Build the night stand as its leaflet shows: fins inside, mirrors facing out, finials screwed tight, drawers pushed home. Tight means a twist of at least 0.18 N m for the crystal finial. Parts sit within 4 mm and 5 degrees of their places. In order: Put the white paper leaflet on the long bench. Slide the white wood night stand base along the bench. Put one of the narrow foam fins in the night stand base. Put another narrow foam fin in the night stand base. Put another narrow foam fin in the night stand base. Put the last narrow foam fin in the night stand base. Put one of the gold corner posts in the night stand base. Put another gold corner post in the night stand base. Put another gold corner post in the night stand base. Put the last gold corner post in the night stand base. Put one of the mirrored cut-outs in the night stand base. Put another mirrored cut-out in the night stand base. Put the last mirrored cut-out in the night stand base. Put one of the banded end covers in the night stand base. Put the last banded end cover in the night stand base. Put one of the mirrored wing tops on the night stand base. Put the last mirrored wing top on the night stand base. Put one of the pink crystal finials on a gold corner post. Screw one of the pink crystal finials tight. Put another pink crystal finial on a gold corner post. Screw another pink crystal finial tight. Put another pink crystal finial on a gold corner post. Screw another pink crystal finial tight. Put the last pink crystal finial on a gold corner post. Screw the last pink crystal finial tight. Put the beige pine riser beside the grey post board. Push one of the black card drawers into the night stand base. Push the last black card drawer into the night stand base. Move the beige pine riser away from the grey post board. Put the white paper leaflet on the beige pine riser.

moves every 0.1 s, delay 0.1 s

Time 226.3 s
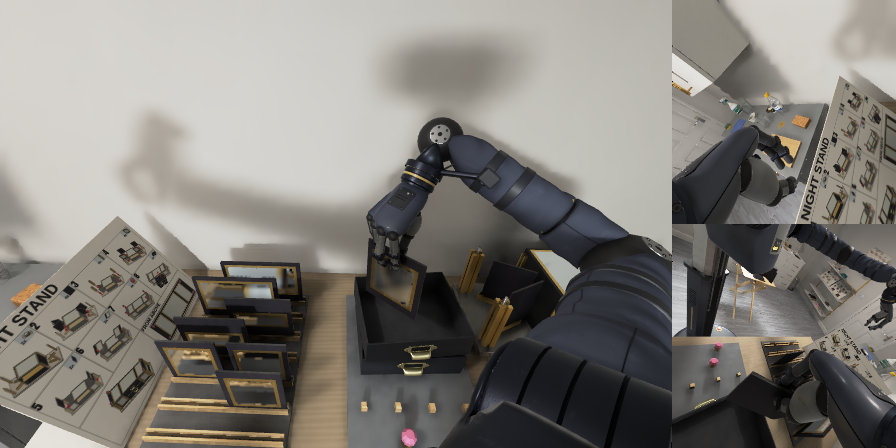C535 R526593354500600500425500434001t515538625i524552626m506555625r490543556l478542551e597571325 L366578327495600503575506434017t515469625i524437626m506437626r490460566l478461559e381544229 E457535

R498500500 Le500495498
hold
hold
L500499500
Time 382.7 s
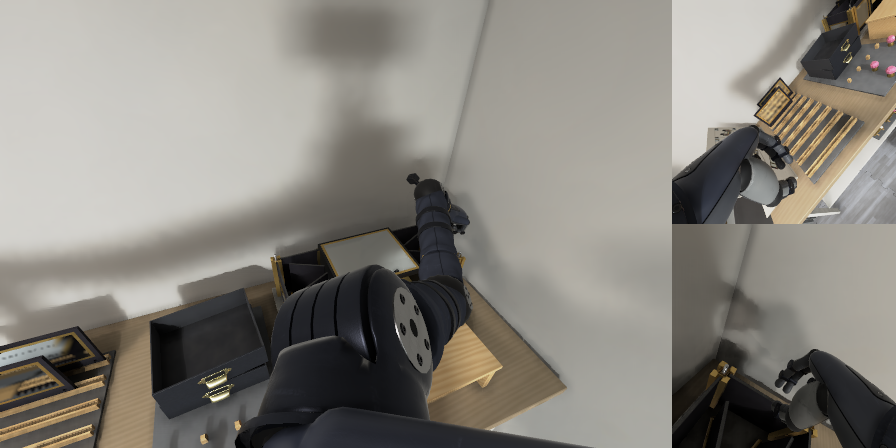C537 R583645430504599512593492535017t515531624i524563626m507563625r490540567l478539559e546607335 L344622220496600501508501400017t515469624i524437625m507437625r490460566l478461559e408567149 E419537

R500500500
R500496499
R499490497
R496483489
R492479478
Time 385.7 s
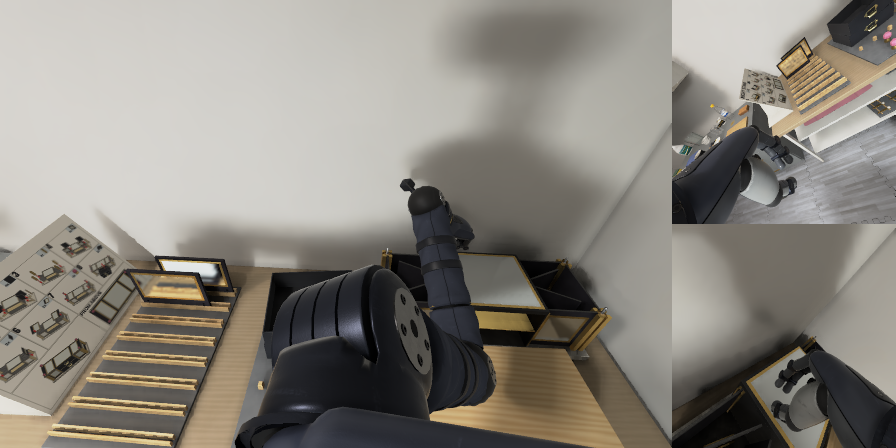C537 R571632399504599512593492535017t515531624i524563626m507563625r490540567l478539559e552620310 L344622219496600501508501400017t515469624i524437625m507437625r490460566l478461559e407567151 E419537

R502501500 L501500502 B500500524
hold
R503501500 L500500503
R502500500 L500499502
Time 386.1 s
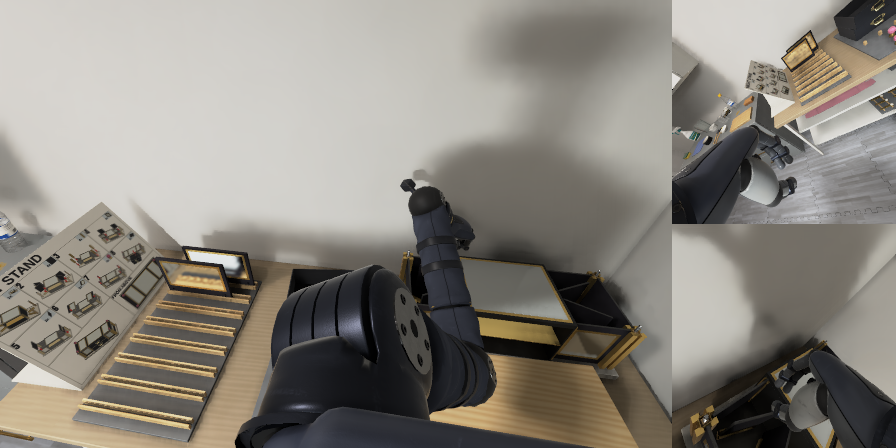C537 R572632399504599512593492535017t515531624i524563626m507563625r490540567l478539559e550620311 L344622220496600501508501400017t515469624i524437625m507437625r490460566l478461559e408567149 E419537

hold
hold
R499499500t500499500i500501500m500501500
R493497503500498500500t500497500i500502500m500503500
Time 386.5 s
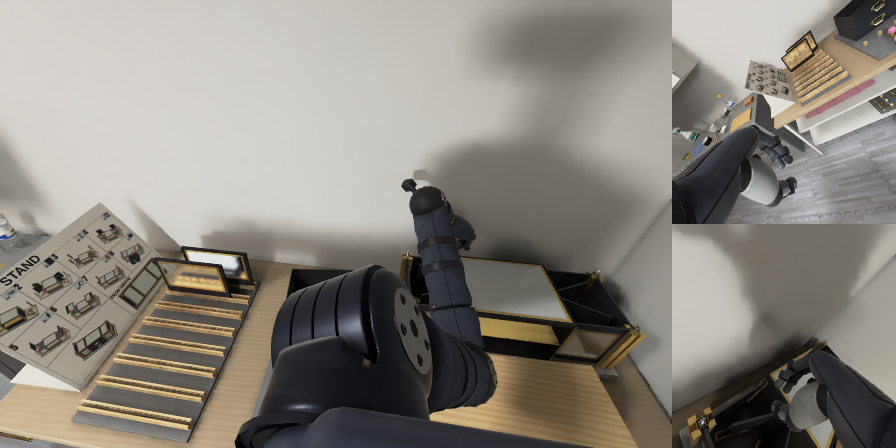C537 R572632399504599512593492535018t515531624i524563626m507563625r490540567l478539559e550620311 L344622220496600501508501400017t515469624i524437625m507437625r490460566l478461559e408567149 E419537

R484494507499495500500i500502500
R471493513499493500500
R459493519499491500500
R449494522499490500500e488497523
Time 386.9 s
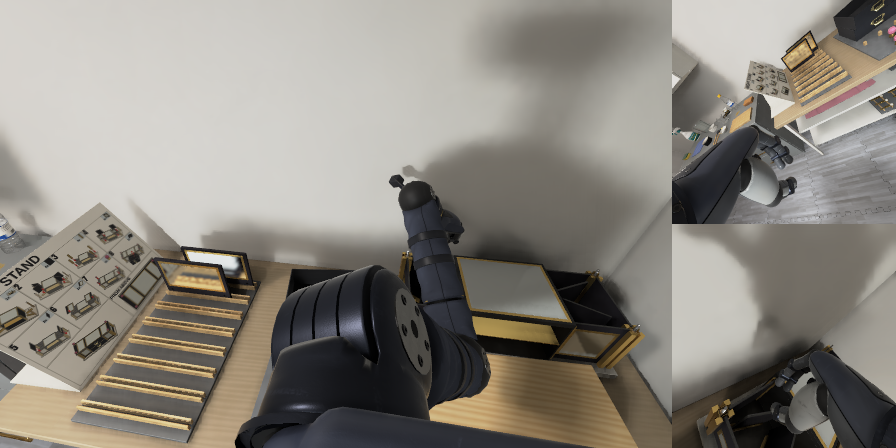C537 R563630403503599511590493542023t515528624i524565626m507566625r490540567l478539559e549619314 L344622220495600501508501400017t515469624i524437625m507437625r490460566l478461559e408567149 E419537

R444494523499490501500e486495526
R442496523499490501500e482495527
R442497523499490500500e479495527
R441498521499490500500e478495527
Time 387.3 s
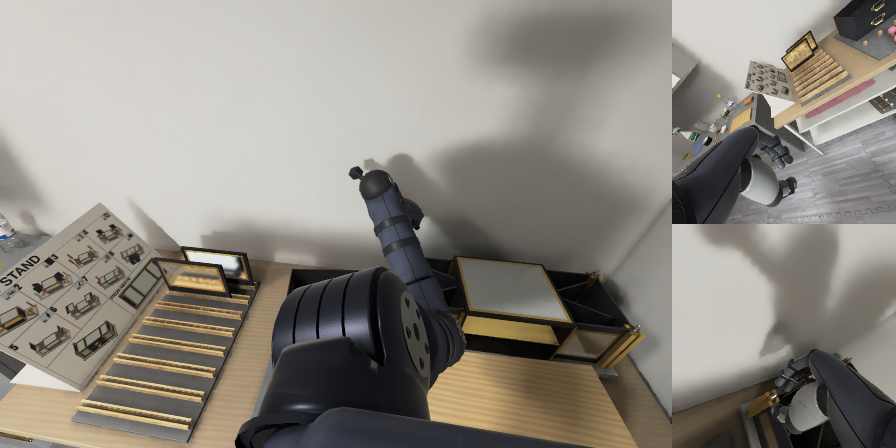C537 R539628413501600510583494555023t515528624i524565626m507566625r490540567l478539559e543618324 L344622220495600501508501400017t515469624i524437625m507437625r490460566l478461559e408567149 E419537

R440498519499491501500e477494526
R440498517499491501500e476493525
R439498516499490500500e475491524
R438499513499490500500e474491522
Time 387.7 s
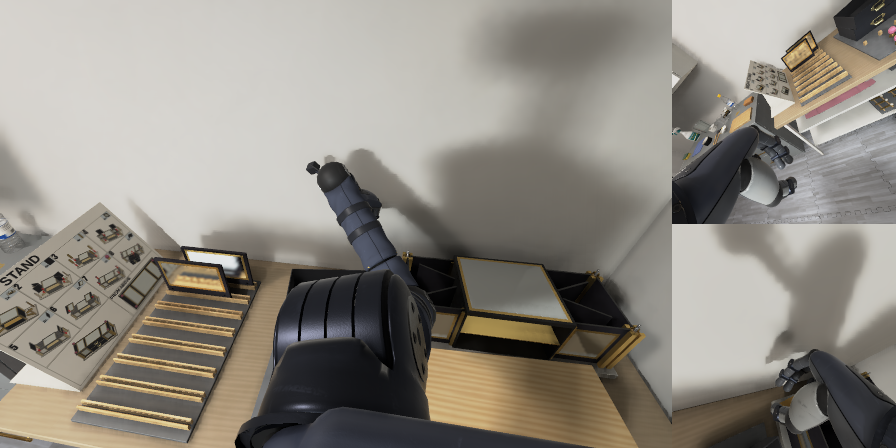C537 R509627422500600508573495568023t515528624i524565626m507566625r490540567l478539559e530614338 L344622220495600501508501400017t515469624i524437625m507437625r490460566l478461559e408567149 E419537

R438499510499490501500e472491520
R438500507499490501500e472491518
R438500505499490500500
R438501501499490500500
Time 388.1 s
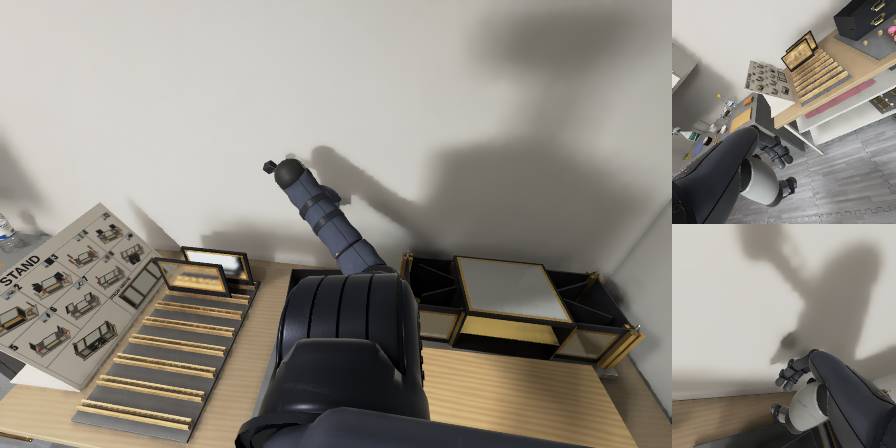C537 R482627425500600506562496578023t515528624i524565626m507566625r490540567l478539559e518610347 L344622220495600501508501400017t515469624i524437625m507437625r490460566l478461559e408567149 E419537

R437501499499490501500
R437502496499490501500
R438502493499490501500
R438502490499490500500e465492505
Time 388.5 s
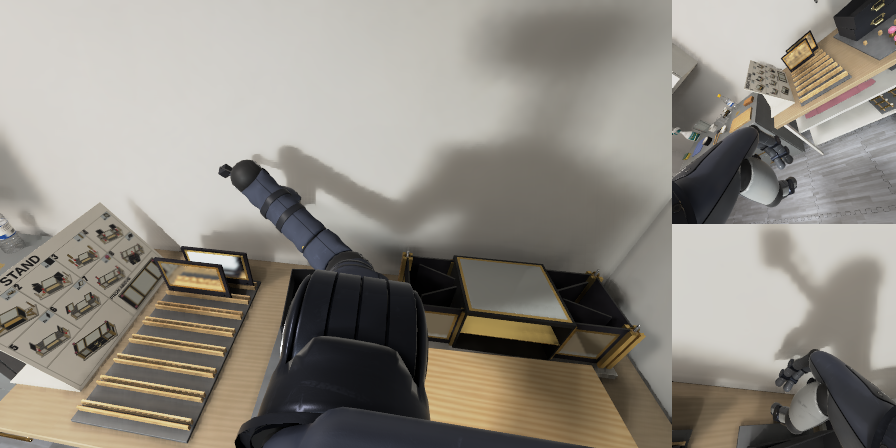C537 R456628424499600504550497586023t515528624i524565626m507566625r490540567l478539559e503607351 L344622220495600501508501400017t515469624i524437625m507437625r490460566l478461559e408567149 E419537

R438503488499490500500e463492503
R438504486499490500500
R438505484499490501500
R439505483499490501500 L500500500
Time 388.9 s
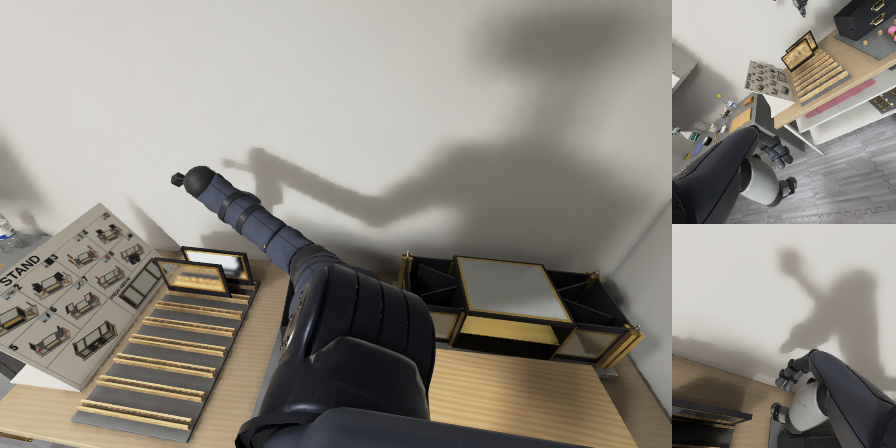C537 R429630418499600502537498593023t515528624i524565626m507566625r490540567l478539559e485604351 L344622220495600501508501400017t515469624i524437625m507437625r490460566l478461559e408567149 E419537

R440506482499490500500
R440508481499490500500
R442511481499489500500
R453518484500490500500
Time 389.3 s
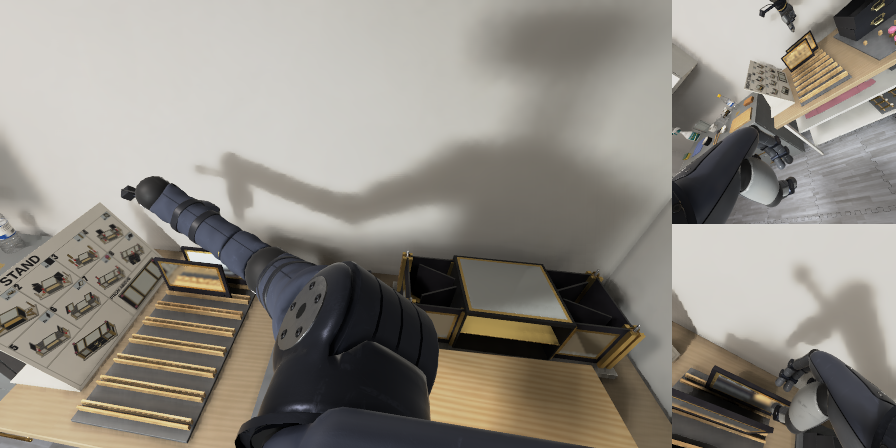C537 R403633410500600500523500597023t515528624i524565626m507566625r490540567l478539559e466600345 L344622220495600501508501400017t515469624i524437625m507437625r490460566l478461559e408567149 E419537

R466525488500492500500
R482527493500495500500
R495523498
R501514501500500501500
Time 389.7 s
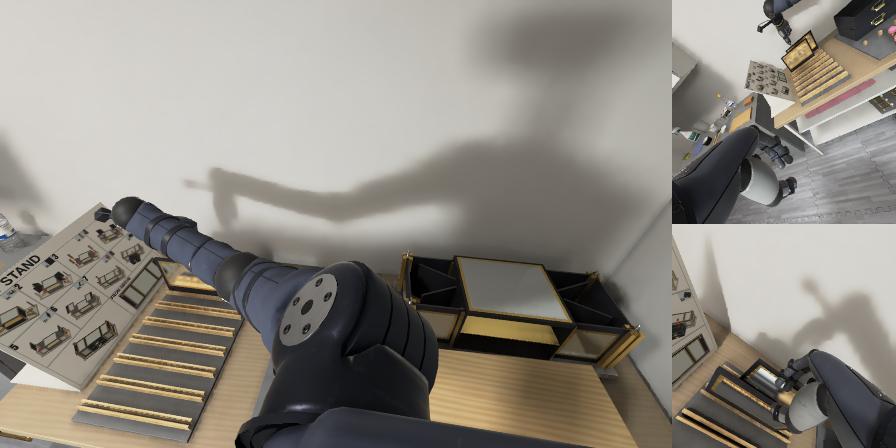C537 R394643407501600500515500599023t515528624i524565626m507566625r490540567l478539559e460600341 L344622220496600501508501400017t515469624i524437625m507437625r490460566l478461559e408567149 E419537

hold
hold
hold
hold
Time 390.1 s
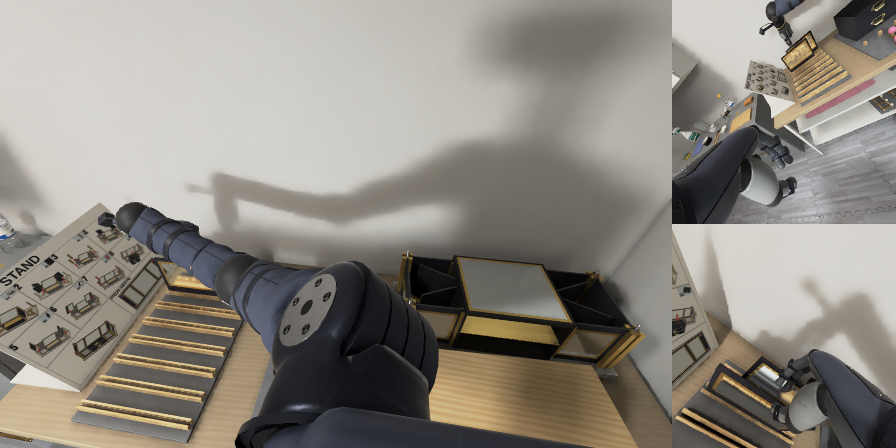C537 R394645407500600500515500599023t515528624i524565626m507566625r490540567l478539559e460600341 L344622220496600501508501400017t515469624i524437625m507437625r490460566l478461559e408567149 E419537

hold
R500500500
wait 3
R500507500
R500515499
R500521499
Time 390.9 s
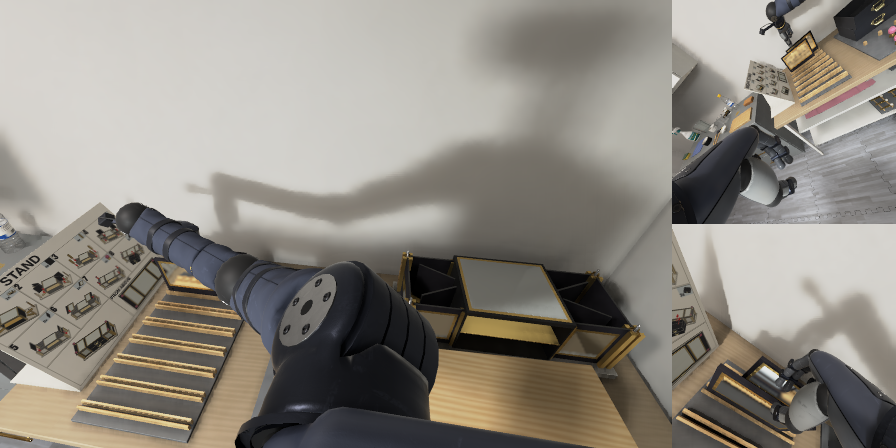C537 R394646407500600500515500599023t515528624i524565626m507566625r490540567l478539559e460600340 L344622220496600501508501400017t515469624i524437625m507437625r490460566l478461559e408567149 E419537

R500522500
R500521500
R500517500
R500510499
